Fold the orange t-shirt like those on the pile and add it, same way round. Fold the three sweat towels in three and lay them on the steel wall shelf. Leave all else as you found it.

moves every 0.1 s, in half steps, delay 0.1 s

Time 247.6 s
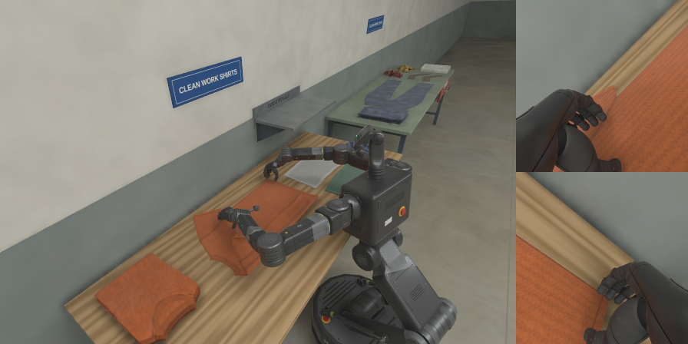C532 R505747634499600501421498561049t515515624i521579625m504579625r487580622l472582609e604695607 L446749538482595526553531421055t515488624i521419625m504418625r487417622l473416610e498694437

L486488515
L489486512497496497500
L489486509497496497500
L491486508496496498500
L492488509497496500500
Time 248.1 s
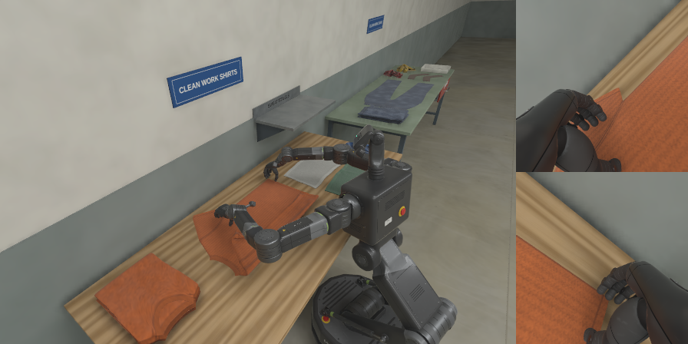C532 R505747634498600501421498561049t515515624i521579625m504579625r487580622l472582609e604695608 L442747542484596523556528422055t515488624i521419625m504418625r487417622l473416610e495694441

L495490507497496500500
L494488505499496498500
L482480507495496497500e488492523
L469472510492494494500e486486530
L464466513492492494500i500499500
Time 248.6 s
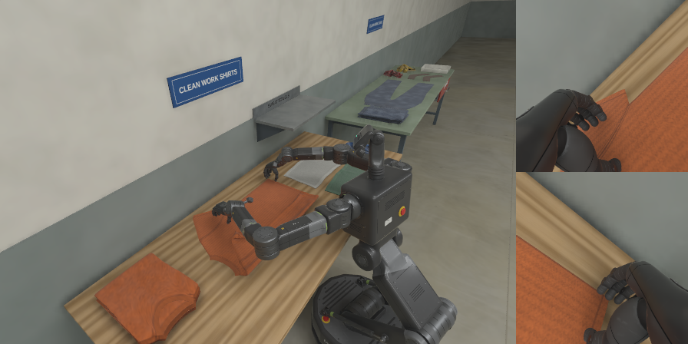C532 R505747634498600501421498561049t515515624i521579625m504579625r487580622l472582609e604695608 L439745543485597520559525423055t515488624i521419625m504418625r487417622l473416610e494693445

L464468510492492494500
L464466510492492494500
L468468509492492494500
L481478506
L494490502497498500500
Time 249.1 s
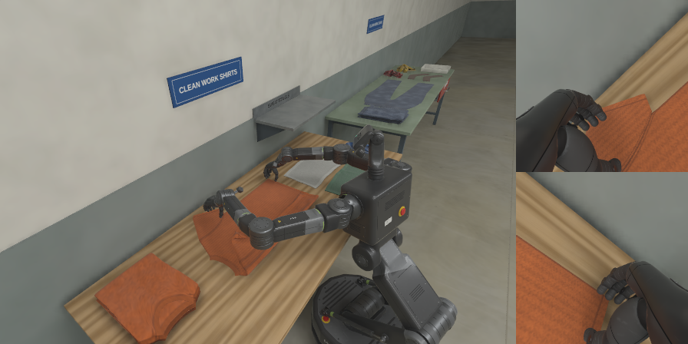C532 R505747634499600501421498561049t515515624i521579625m504579625r487580622l472582609e604695608 L430738546489599512565516426056t515488624i521418625m504418625r487417622l473416610e490690455

hold
hold
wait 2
R502498499
R500498500
R500498500
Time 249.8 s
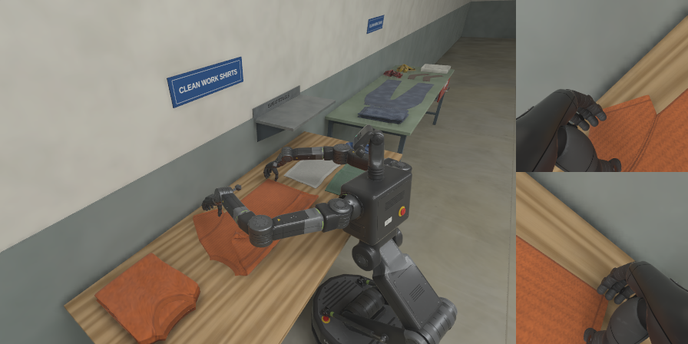C532 R505747634499600501421498561049t515515624i521579625m504579625r487580622l472582609e604695608 L428736547490599510566514426056t515488624i521418625m504418625r487417622l473416610e489690456

hold
R503498500
hold
hold
L516496494501502502500
L532496488505506503500
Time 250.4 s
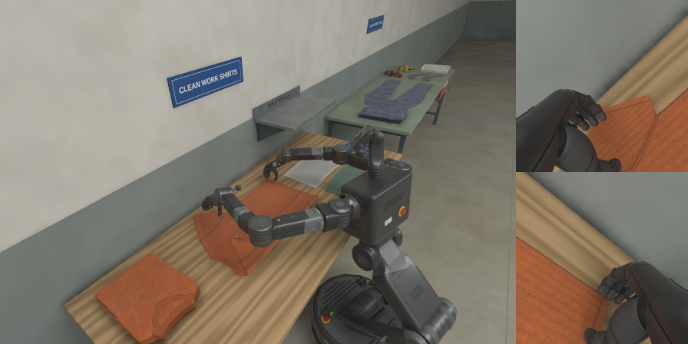C532 R505747634498600501421498561049t515515624i521579625m504579625r487580622l472582609e604696607 L428736546490599510566514426056t515488624i521418625m504418625r487417622l473416610e489690456

L544496481507508505500
L550496478508510506500
L553498476508510506500
L558500472510510505500
L561500467510510505500
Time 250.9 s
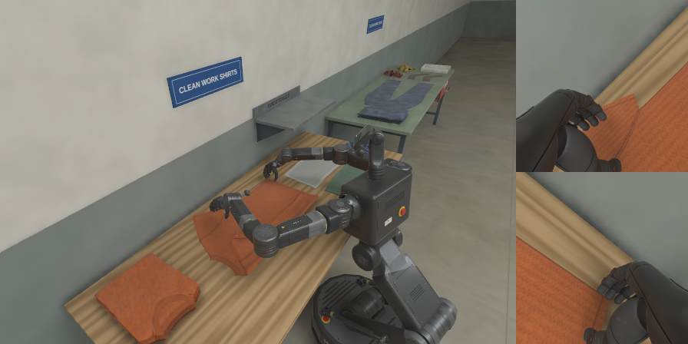C532 R505747634499600501421498561049t515515624i521579625m504579625r487580622l472582609e604696607 L439736541486597518559522423056t515488624i521418625m504418625r487417622l473416610e494691445

L563500462507510505500
L566500460507510505500
L564502458505508503500
L563502457504506502500
L561504458503504500500
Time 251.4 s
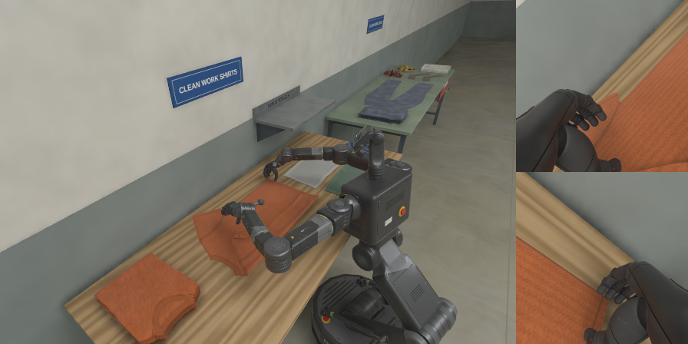C532 R505747634498600501421498561049t515515624i521579625m504579625r487580622l472582609e604696607 L455737531484596525552530420056t515488624i521418625m504418625r487417622l473416610e503693429

L559508458501502502500e545510451
L553516457
L543530464
L531548471
L515552487
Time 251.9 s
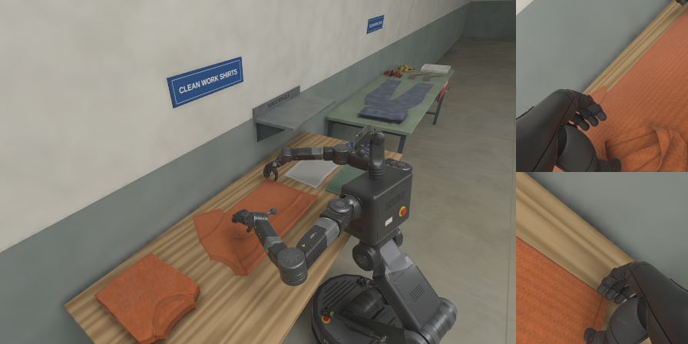C532 R505747634498600501421498561049t515515624i521579625m504579625r487580622l472582609e604696607 L467742521483595526551531420056t515488624i521418625m504418625r487417622l473416610e515694417

L503546500
L498526510
L495508512
L493498516
L493496516
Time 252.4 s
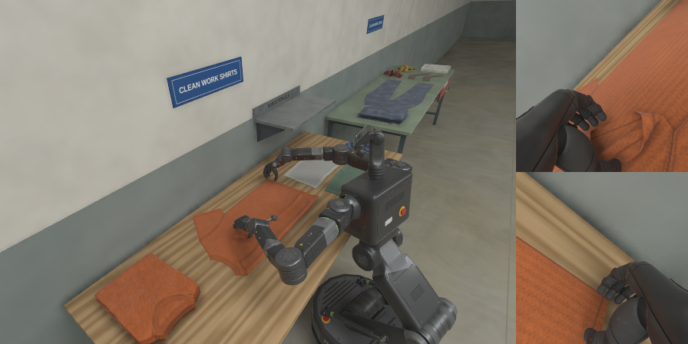C532 R505747634499600501421498561049t515515624i521579625m504579625r487580622l472582609e604696607 L467750522484595526551531420056t515488624i521418625m504418625r487417622l473416610e514694417

L490496519
L488496520
L488498523
L488498523
L488498526
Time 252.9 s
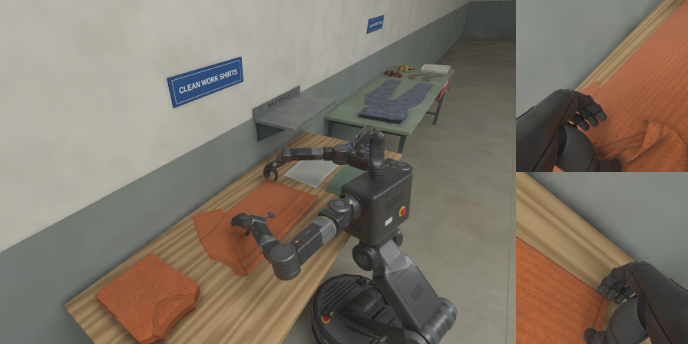C532 R505747634499600501421498561049t515515624i521579625m504579625r487580622l472582609e604696607 L464750527484595526551531420056t515488624i521418625m504418625r487417622l473416610e509694422

L487496524
L485496526
L485496526
L485498526
L484498524
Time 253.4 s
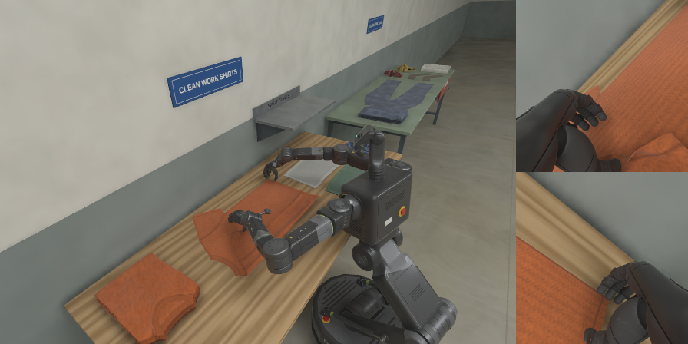C532 R505747634499600501421498561049t515515624i521579625m504579625r487580622l472582609e604696607 L460750534484595526551530419056t515489624i521418625m504418625r487417622l473416610e504694428

L484496524
L485496523t500499500
L487494522
L486492520
L487488519
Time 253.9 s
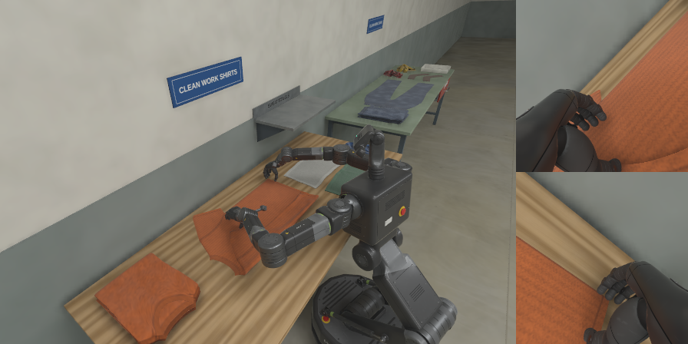C532 R505747634499600501421498561049t515515624i521579625m504579625r487580622l472582609e604696607 L455750540484595526551530419056t515488624i521418625m504418625r487417622l473416610e499693435

L489486518
L492484515
L492484512
L493486511
L489488509
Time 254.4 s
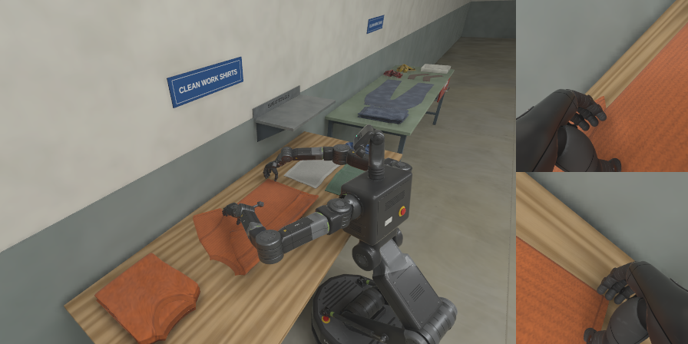C532 R505747634499600501421498561049t515515624i521579625m504579625r487580622l472582609e604696607 L452747544484595526551531420056t515488624i521418625m504418625r487417622l473416610e497693439

L467480510496494495500
L444470511491488492500
L432462513488484492500
L429462513487484490500e474478559
L429462513487484490500
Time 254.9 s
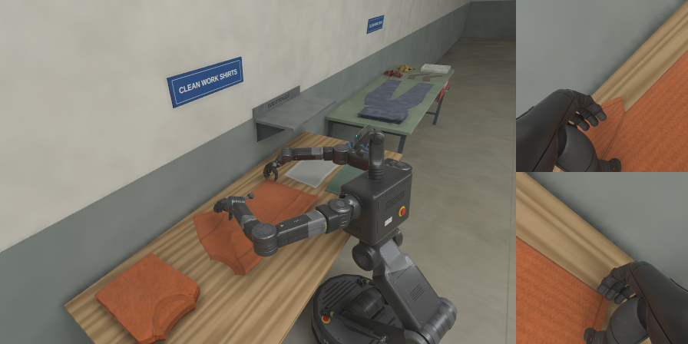C532 R505747634499600501421498561049t515515624i521579625m504579625r487580622l472582609e604696607 L440742547487597518559522422056t515488624i521418625m504418625r487417622l473416610e493691446

L435462510488484492500
L461476507
L487488500497496500500
hold
L504496499
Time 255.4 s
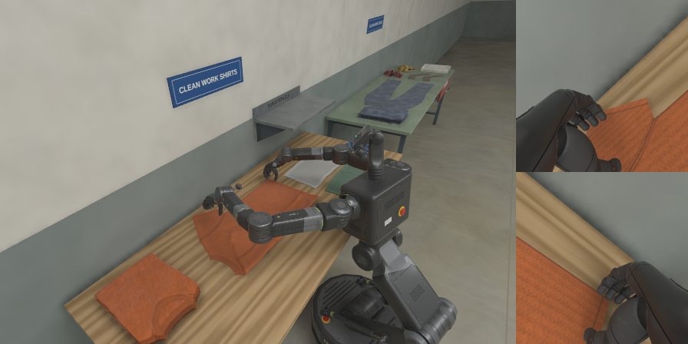C532 R505747634499600501421498561049t515515624i521579625m504579625r487580622l472582609e604696607 L429736549491599510567514427056t515488624i521418625m504418625r487417622l473416610e489687458

hold
L497498503
R503500500 L490498506499498498500
R500502500 L481498508499496498500
R500504500 L477498509499494498500
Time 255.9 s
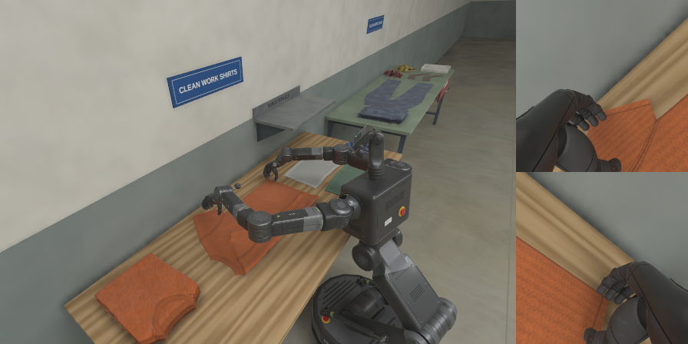C532 R505747634498600501421498561049t515515624i521579625m504579625r487580622l472582609e604696607 L427736549492599510567513427056t515488624i521418625m504418625r487417622l473416610e489687459

R500504500 L472500511496494498500
R503504500 L472502513496494498500
R503504500 L470506515497494497500
R501506502 L468508514497494497500
R500506500 L468510512496496498500
